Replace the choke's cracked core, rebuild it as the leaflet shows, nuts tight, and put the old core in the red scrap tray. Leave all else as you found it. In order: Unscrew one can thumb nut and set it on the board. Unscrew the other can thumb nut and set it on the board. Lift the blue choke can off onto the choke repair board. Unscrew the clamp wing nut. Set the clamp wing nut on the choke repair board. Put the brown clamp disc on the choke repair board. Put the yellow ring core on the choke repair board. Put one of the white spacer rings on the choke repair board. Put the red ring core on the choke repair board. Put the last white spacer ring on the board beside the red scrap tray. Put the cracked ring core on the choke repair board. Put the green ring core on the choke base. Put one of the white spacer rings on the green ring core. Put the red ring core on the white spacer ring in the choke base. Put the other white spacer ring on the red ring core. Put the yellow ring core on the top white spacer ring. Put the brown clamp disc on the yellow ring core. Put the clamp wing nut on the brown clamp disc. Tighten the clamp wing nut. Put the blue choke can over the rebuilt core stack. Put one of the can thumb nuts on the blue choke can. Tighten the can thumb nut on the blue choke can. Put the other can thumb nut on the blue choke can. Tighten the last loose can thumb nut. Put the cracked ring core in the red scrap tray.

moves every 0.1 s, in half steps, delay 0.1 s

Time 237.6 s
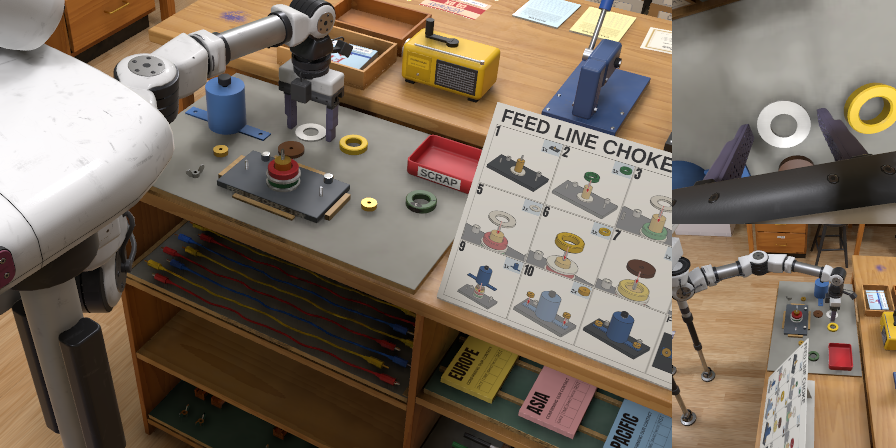C538 R491729607500600500586500450073e432669538

R500502500500500500471
hold
hold
hold
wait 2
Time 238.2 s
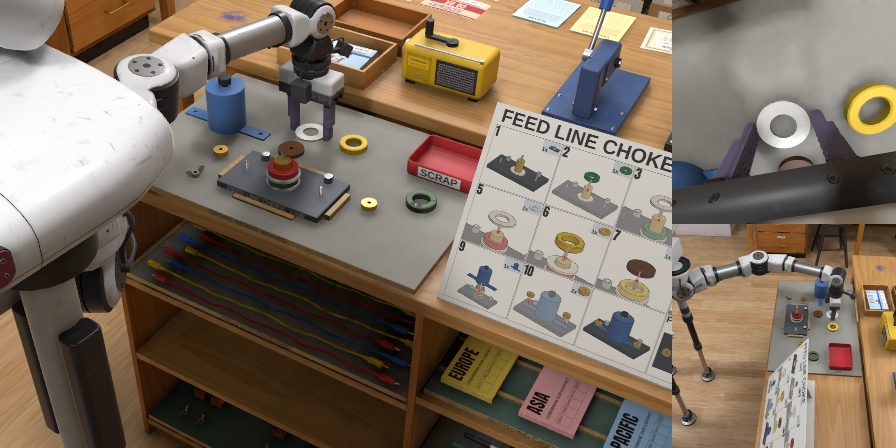C538 R491729607500600500586500450057e432669538

hold
hold
R500472500500500500490
R498442499
R498410493
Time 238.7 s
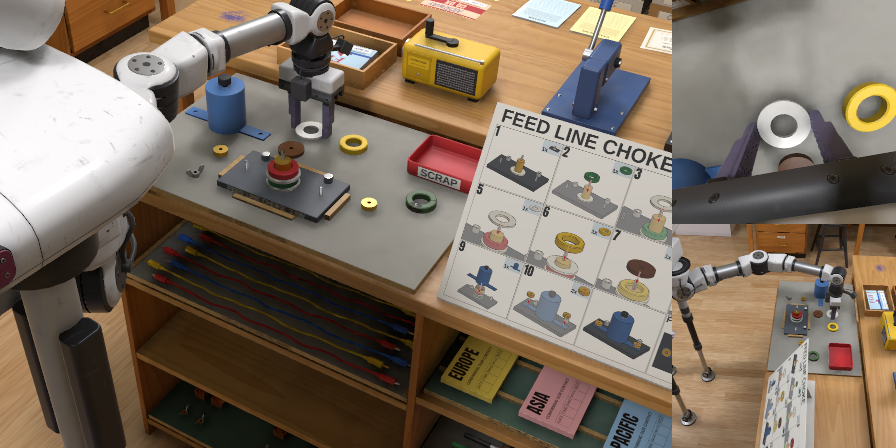C538 R491724607500600500586500450056e432666538

R496404483
R490410465
R486428443
R479454421
